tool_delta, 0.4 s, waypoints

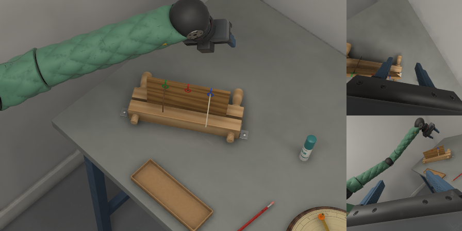R 79 955 260, -44 17 88, 86 37 36, 110. L 148 1087 948, 40 83 39, 92 -35 -20, 60. Camera 2165, 3 83 56, 100 -3 0

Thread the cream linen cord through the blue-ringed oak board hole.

R500500500 L501502496500500500500
